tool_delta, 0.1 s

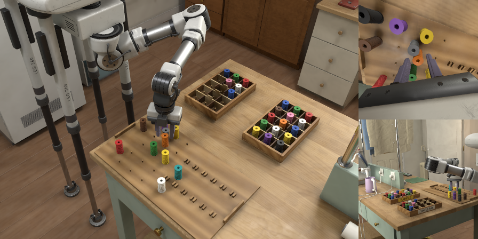R -43 908 891, 0 100 0, 98 0 -22, 38. Base. Camera 1874, 1 69 73, 100 -1 0

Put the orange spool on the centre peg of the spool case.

R500500503500500500500 B500500500
